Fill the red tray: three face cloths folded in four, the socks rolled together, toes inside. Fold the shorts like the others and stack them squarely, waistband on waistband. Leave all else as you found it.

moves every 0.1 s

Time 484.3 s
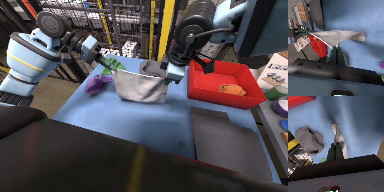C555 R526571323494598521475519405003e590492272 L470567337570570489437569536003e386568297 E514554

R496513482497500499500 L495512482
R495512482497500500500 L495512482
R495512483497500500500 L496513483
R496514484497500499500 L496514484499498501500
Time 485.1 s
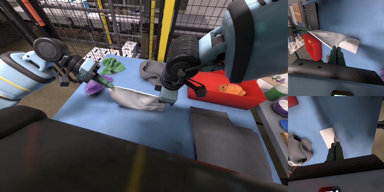C555 R522584309496599513475512404003e588494274 L467580323568573489432568528003e375569284 E514554

R496515485498500500500 L496516485496496502500
R496515484497500499500 L496516485496496503500
R496516485497500499500 L496515485496496503500
R497517485497500499500 L496516486496496502500
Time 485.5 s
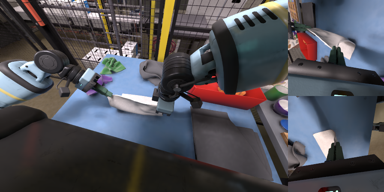C555 R521591302497600510475509403003e584495276 L465586316566574489428567520003e370567278 E514554

R497516486497499499500 L496517486496495501500e488487486
R496516487497499499500 L496517486496495500500e488487485
R497516487497500500500 L497515488497496500500e490490487
R498509492498500500500 L498509493
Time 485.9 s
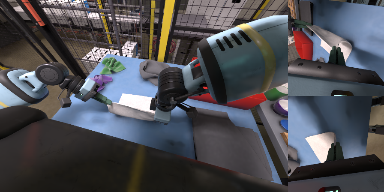C555 R519598296498600505476505403003e581497278 L464593310566574490427567512003e366562271 E514554

hold
R500500500
hold
hold
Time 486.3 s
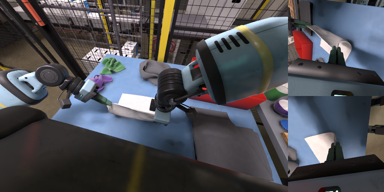C555 R519598296498600505476505403003e581498279 L463593310566574490427567512003e365561271 E514554

hold
hold
hold
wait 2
R500500502 L500500501
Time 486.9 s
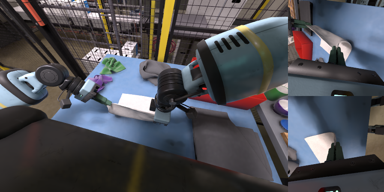C555 R519598296498600505476505403003e581498279 L463593310566574490427567512003e365561271 E514554

R502499509498499500500 L502499508499501500500
R503497516497499499500 L504498516499502500500
R504497520496498499500 L505498520500503500500
R504497521496498499500 L504498519500504501500
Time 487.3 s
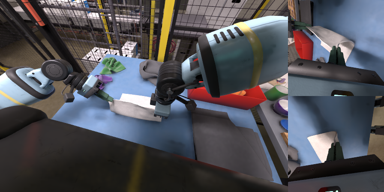C555 R520597302499600501478501402003e583501280 L465593316566574487427567514003e370568276 E514554

R504502519497498500500 L504502518500504501500
R504506518497499501500 L504506517501503500500
R504508517497499501500 L504508516500503500500
R504508517497499501500 L504508517500503500500
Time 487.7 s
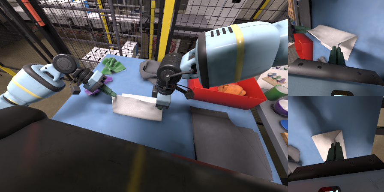C555 R522599311499600496480496402003e584507282 L466595324565574483428567518003e376573282 E514554

R503508517496499501500e497513506 L504509517500504500500
R503508517496499501500 L503509516500504500500
R503510515497500501500 L503511515501503500500
R503512514497500501500 L503514513501502500500
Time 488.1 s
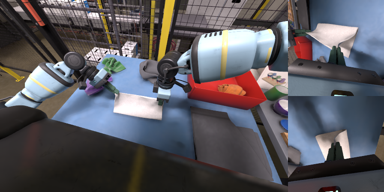C555 R524603318497600491481490402003e583513285 L468599331564574480429567522003e383577287 E514554

R503513513496500500500 L503515512500503500500
R503514513496500501500 L503515513500503500500
R503514514497500501500 L503515513500503500500
R503513513497500501500 L503515512500503500500
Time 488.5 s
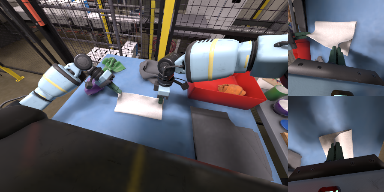C555 R525609324496599485481484403003e581522287 L469606336563574477431567525003e388581290 E514554

R502512511 L503515510501502501500
R502513509498500500500 L502514509501502501500
R502513508498500500500 L502514508500502500500
R502513508 L502515507500502500500
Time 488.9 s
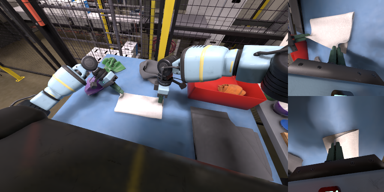C555 R526614328496598481481481404003e579528289 L470612341562574474431567528003e393583292 E514554

R501512508499500501500 L502514507500502500500
R501511507 L501513507501502500500
R501507504499500500500 L501508504
hold
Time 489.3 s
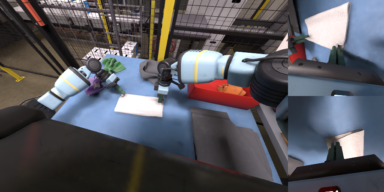C555 R527619331495598480481479404003e577533290 L471617343561574473432567530003e396584293 E514554

R500500500
hold
L500500500499500500510
L498499501500499503506
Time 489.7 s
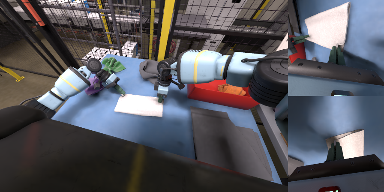C555 R527619331495598480481479404003e576533290 L471617343561574473432567530008e396584294 E514554

L497498501500498505507
L497497501500497506500
L497498501500497507507
L497497501501497507500
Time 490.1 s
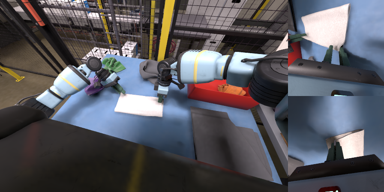C555 R527619331495598480481479404003e577533290 L470616344555580476425560527022e395583295 E514554

R500500501500500500510 L497497501501497506504
R500500502502500500506 L495495500500497507500
R500499503505500499504 L493492501500497507504
R501498504506500499500 L492491502501497507500
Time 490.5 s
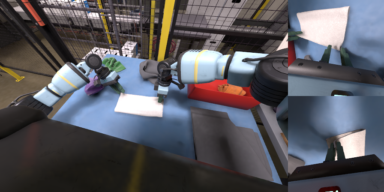C555 R527619332496599483481483403010e577532290 L467614344548585479418552524030e394580296 E514554

R501498503506500499514 L492492501501497507504
R501498503506500498500 L493492500501497507500
R501498504506500498505 L493491500501497507500
R501496504504500499500 L491490499500495506500
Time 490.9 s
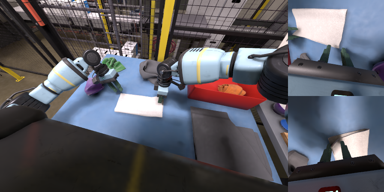C555 R527618333498600492481492402029e578528289 L464610344539590482412542520034e393577297 E514554

R502494505503500499505 L490488497500494504504
R502492505503500499500 L489486496500493504500
R502492505503500499506e498490499 L489487495500493504500
R502492505503500499500 L489487496500493504500
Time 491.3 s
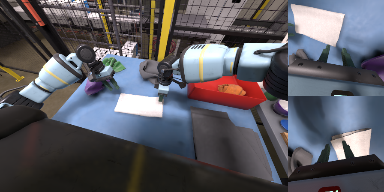C555 R528615336500600497481497402040e578525289 L459604343535593487408536511038e389574296 E514554

R502491504503499500500 L490488496500493504500
R508488499502493500500 L493491496500495503500
R514484494501487500500 L495494496500497501503
R516483492500485500500 L496495497500497501500
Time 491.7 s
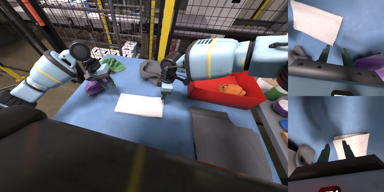C555 R532610335500600500491500400040e582521287 L456600341532594490406533504041e386571295 E514554

R515482491500485500503 L497496496500497501500
R515483491500485500500 L496496497500498501500
R516483491500485500500 L496496497500497501500
R516483491499485500500 L497496497500497501500
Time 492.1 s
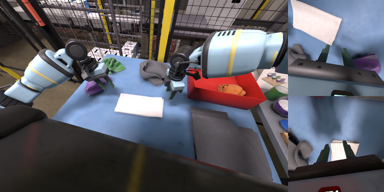C555 R538602331500600501514501401043e590516283 L454599340531595492405531499041e384570294 E514554

R515484493499486500500 L497496496500498501500
R509490496500491500500
hold
R500500500
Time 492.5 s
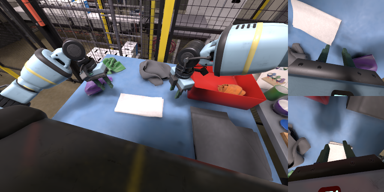C555 R542597329500600500528501404043e595513280 L453598339530595492405530497041e383569293 E514554

hold
R501500499500499500500 L500501500
R507498495501493501500 L504506497501501502500
R513495491502487503500 L509513494502503503497
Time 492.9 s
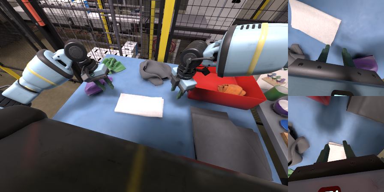C555 R545597328498600501535502406043e597513279 L455600338528596493404528499041e384570293 E514554

R516494489502485504500e524496485 L512516492503504503500
R516495489502485504500e523498485 L512516492503505503500
R516495489502484504500e524501484 L511516492502505503500
R516494490502484504500e524502483 L511517492502504503500
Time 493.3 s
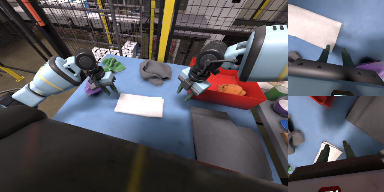C555 R552594323492600503556508417043e608512272 L460606334524597494403524507038e386573294 E514554

R516494489503484504500e523501482 L512516493503504503500
R516494489503484504500 L511516493503504503497
R516495489502485504500 L511516492502504503500
R514495490501486504500 L510515493502504503500
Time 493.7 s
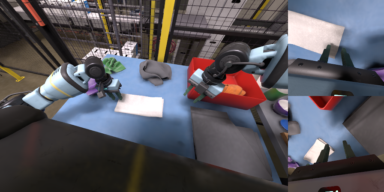C555 R559591318484599505573515433043e618514264 L465614331519598497403519514035e390577294 E514554

R509497494501491502500 L506515496
L502514499500501501500
L500514500
L500513500
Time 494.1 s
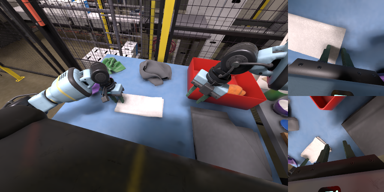C555 R560591317483598505576516437043e621515262 L466620330517598497403517515035e391579294 E514554

L500508500
L500502500501500500494
L501500500
L501500500500500500492
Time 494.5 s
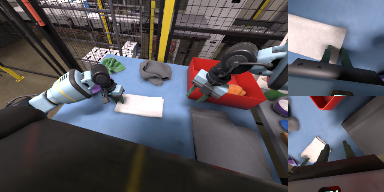C555 R560591317483598504576516437043e621515262 L466621330517598498403517516023e391580293 E514554

R500500500 L502500500
L502501500500500500490
L503501499500500500490
L503501499500500500493
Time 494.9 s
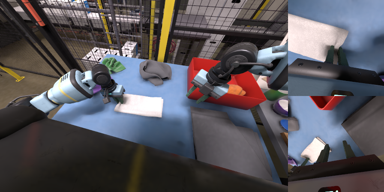C555 R560591317483598504576516437043e621515262 L467621330517598498403517516012e392580294 E514554

L503501499500500500493
L502501500500500500494
L502501500500500500494
L503501499500500500495
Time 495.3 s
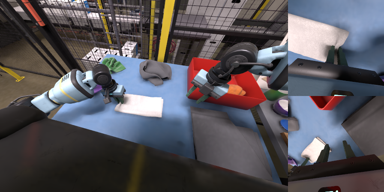C555 R560591317483598504576516437043e621515262 L468621330517598498403517516011e392581294 E514554

hold
hold
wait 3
L502497500
L503493500500500501500
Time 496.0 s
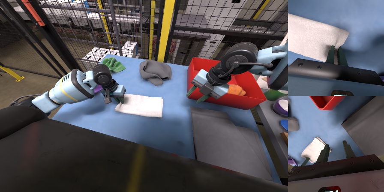C555 R560591317483598504576516437043e621515262 L468620330517598498403517516011e393581294 E514554

L504491499500500502500
L504490499500500502500
L505490499500500502500
L505490500
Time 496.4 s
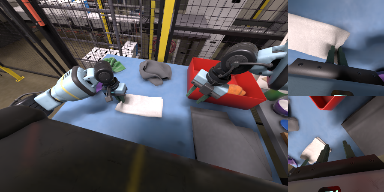C555 R560591317483598504576516437043e621515262 L470616330515599498402515516011e396580297 E514554

L508487499500500502500
L511484498500500503500e511490515
L513483497500500504500e511484518
L512484498501500503500e511484516
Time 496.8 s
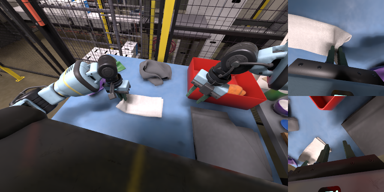C555 R560591317483598504576516437043e621515262 L475610329510599498402511515011e400576303 E514554

L507490499500500502500e507490509
hold
L500500500500500500500
hold
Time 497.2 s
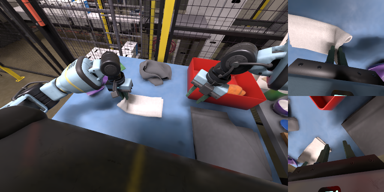C555 R560591317483598504576516437043e621515262 L477607329509600498402509516011e402574305 E514554

L501499500
L507495499500500502500e507493508
L514491498501500503500e514487514
L517489497501500504500e517484516
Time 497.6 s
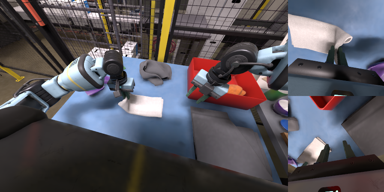C555 R560591317483598504576516437043e621515262 L480605328506600499401506515011e405571308 E514554

L517489497500500504500e518482516
L517488497500500504500e518481515
L517489497500500503500e519481514
L519493497501500504500e521482513
